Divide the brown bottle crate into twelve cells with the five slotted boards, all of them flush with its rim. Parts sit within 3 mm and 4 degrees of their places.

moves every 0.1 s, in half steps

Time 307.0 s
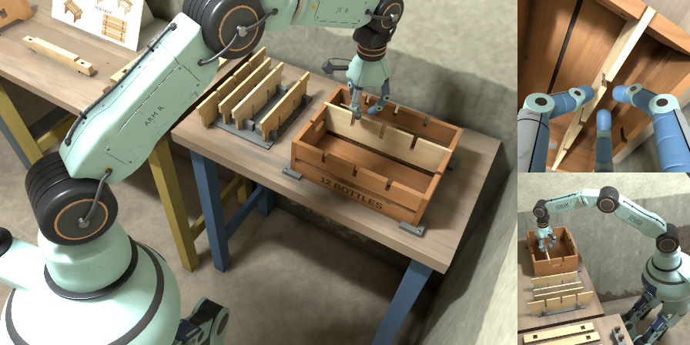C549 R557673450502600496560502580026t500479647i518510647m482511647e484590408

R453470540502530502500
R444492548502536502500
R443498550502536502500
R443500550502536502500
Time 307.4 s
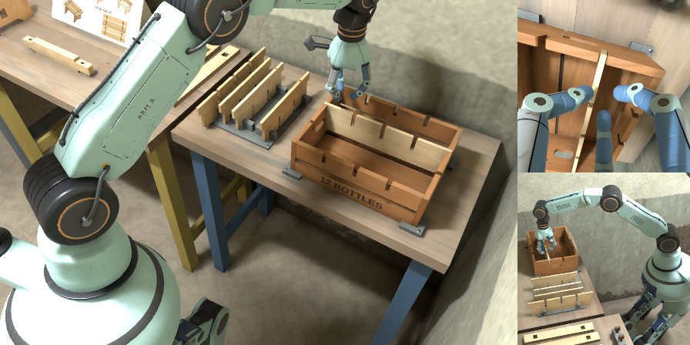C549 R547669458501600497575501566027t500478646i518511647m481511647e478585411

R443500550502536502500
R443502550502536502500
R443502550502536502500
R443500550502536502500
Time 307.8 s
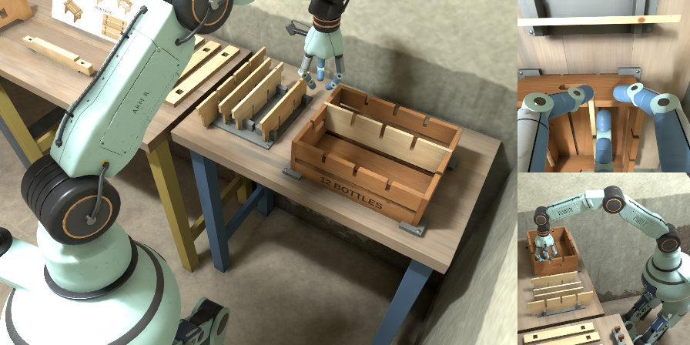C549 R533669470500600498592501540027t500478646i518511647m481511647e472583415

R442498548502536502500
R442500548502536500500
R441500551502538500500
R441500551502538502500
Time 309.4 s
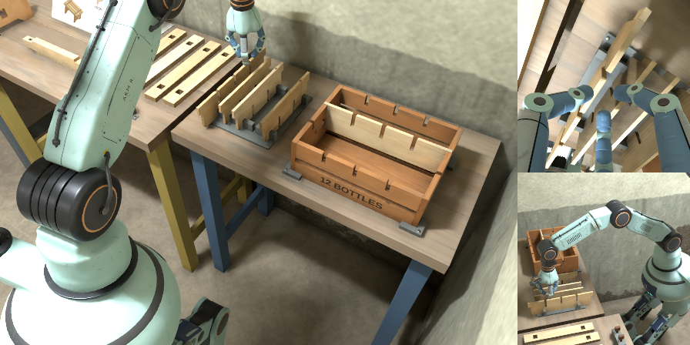C549 R488676508502600502584500446027t500478646i518511647m481511647e453588431

R496502503
hold
hold
R500514500
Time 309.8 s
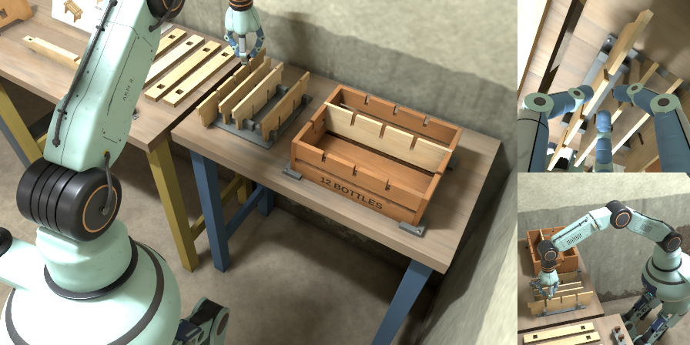C549 R488676509502600503584500445027t500478646i518511647m481511647e453588431

R500528498
R500536498
R500538500t500504500i495497500m505497500
R500532500
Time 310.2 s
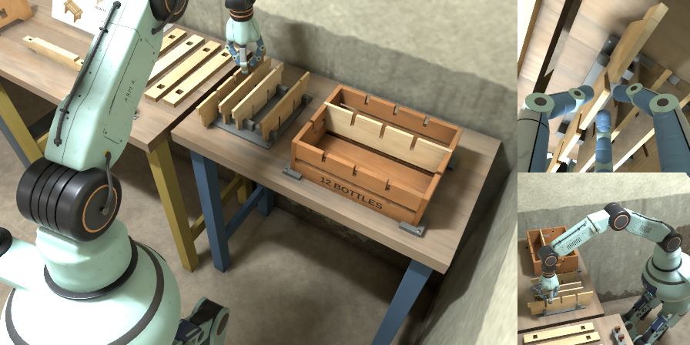C549 R488684508502600503584500445024t500480646i517510647m483510647e453590433

R500520500t500504500
R500510500t500504501i495497500m505497500
Rt500504500i495497500m505497500
Rt500505500i495497500m505497500
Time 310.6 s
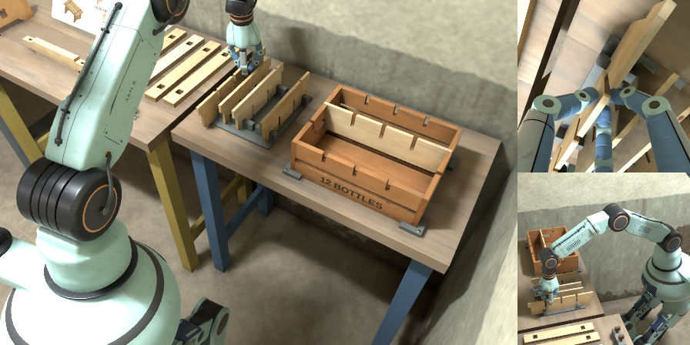C549 R488686508502600503584500445012t500484647i511507647m488507647e454591433

Ri495497500m505497500
Rt500501499i494496499m501499499
Rt500500499i494496499
Rt500507497i493495496m508495496
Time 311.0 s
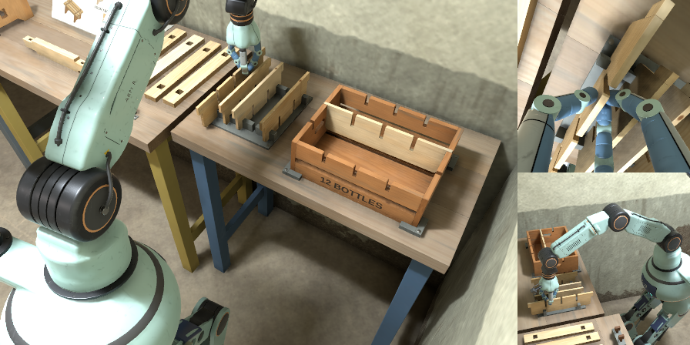C549 R488686508502600503584500445008t500484647i507505648m490506646e454591433

Rt500519491i481488485m521487486
Rt500528484i471482473m530482475
Rt500529481i469481469m531481471
Ri470481471
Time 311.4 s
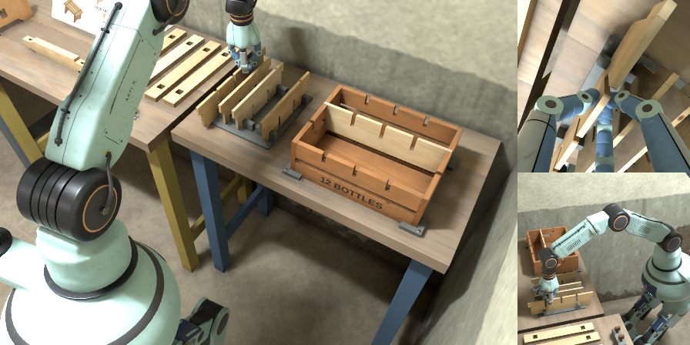C549 R487686508502600503584500445002t500487646i505505646m495505645e454591433

hold
R500498500
R500490500498502502500m529481472
R500480500495502505500
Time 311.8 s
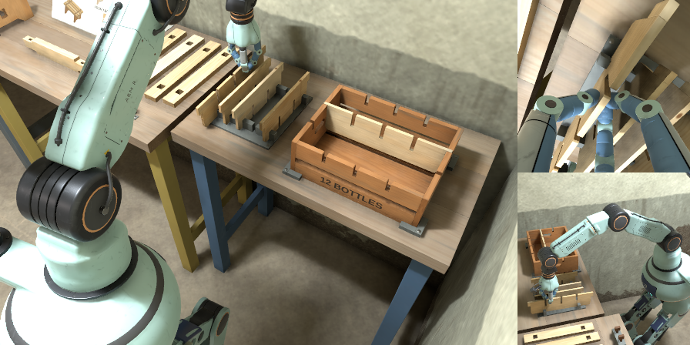C549 R487685508501600502583500445002t500487646i505505646m495505645e454591433

R502460500494500509500t500527482
R502438502492500510500
R502416502493500507500
R502402498
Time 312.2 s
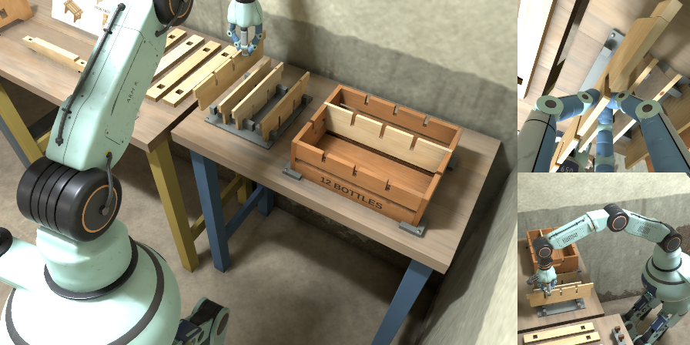C549 R488672508495600497583502445002t500487646i505505646m495505645e455592433

R508398488500494500500
R518406476500486500500
R534438458500476500500
R549472441498468500500
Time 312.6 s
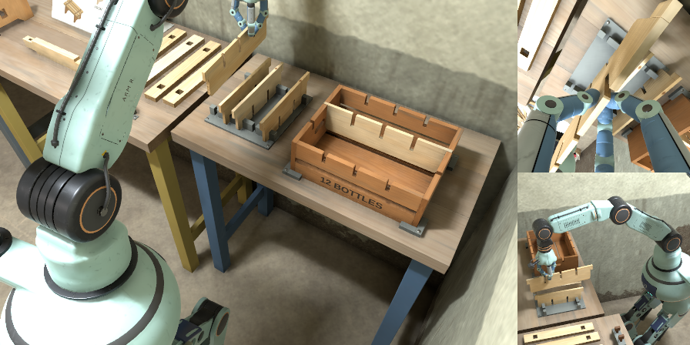C549 R493653501496600497590503456002t500487646i505505646m495505645e455585428

R554490434498464500500
R554496432500464500500
R553500430500464500500
R553500428498462498500
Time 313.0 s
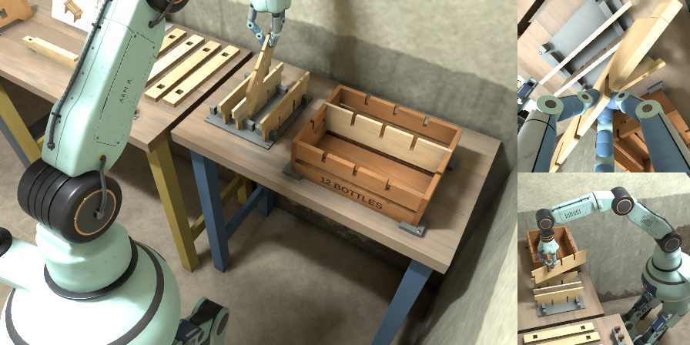C549 R505653486496600496598503483002t500487646i505505646m495505645e458578420

R553500428498462498500
R553498428500464500500
R552498426500464500500
R554500424498462498500
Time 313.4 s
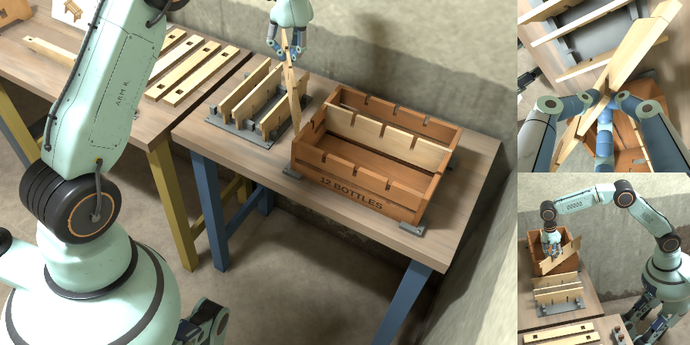C549 R515652473497600496600503507002t500487646i505505646m495505645e461573412

R554500426498462498500
R552500426498464500500
R552498424498464500500
R554498422500462498500
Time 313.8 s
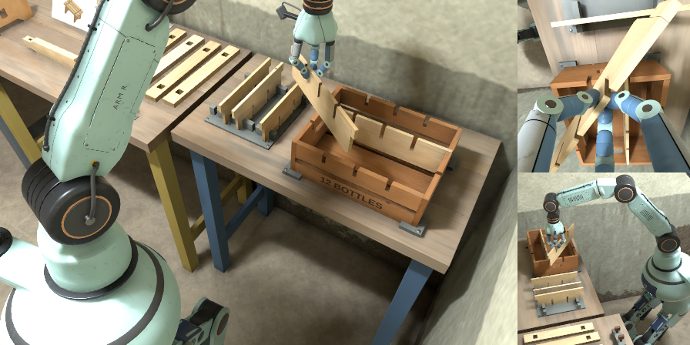C549 R529652454499600495592503538002t500487646i505505646m495505645e464570405

R554500422500462498500
R554500422498464500500
R554498422498464498500
R550500427500466498500
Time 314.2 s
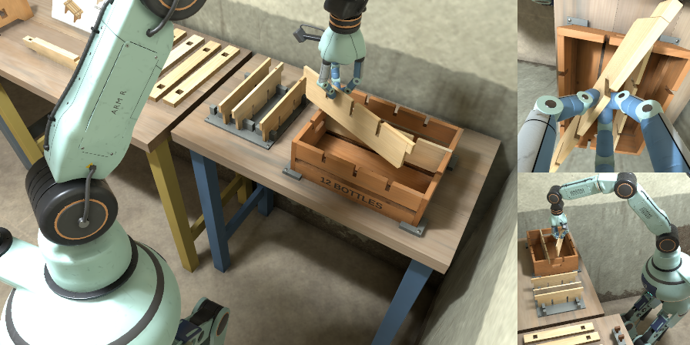C549 R541652437501600495579502562002t500487646i505505646m495505645e467568399

R542504436500472500500
R533510452498478500500
R519516472498486498500
R506518491
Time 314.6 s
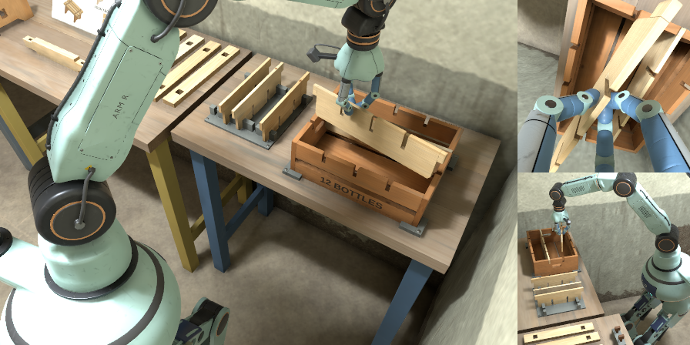C549 R547655428502600495569503572002t500487646i505505646m495505645e471569395

R500510498
hold
hold
hold
R500510500
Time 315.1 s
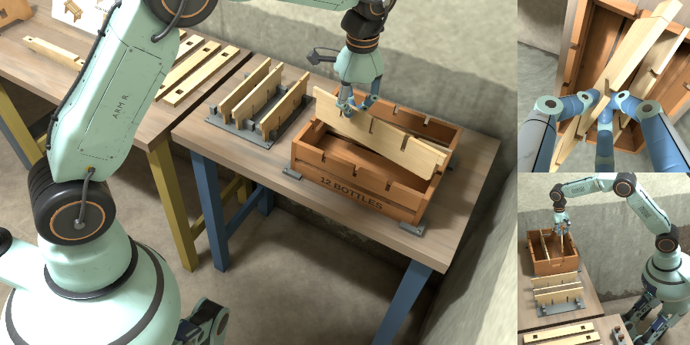C549 R547656428502600495569503572002t500487646i505505646m495505645e471569395

R500524500502500502500
R500536500
R500542498
R500546500
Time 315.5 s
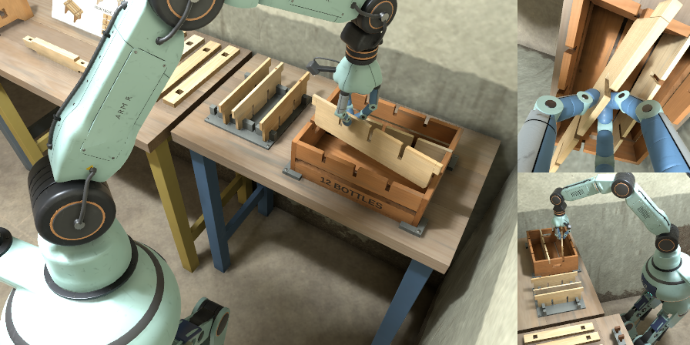C549 R547662428501600496569502572002t500487646i505505646m495505645e473571396

R500546500
R501540504500496500500
R502532508500490500500
R504520511500484500500
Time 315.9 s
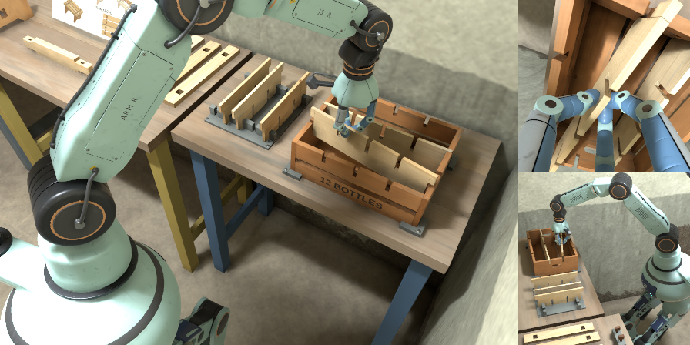C549 R547672429501600496567502575002t500487646i505505646m495505645e475574398

R507508515500478500500
R507506513502480502500
R506510509503488504500
R503510505502492502500
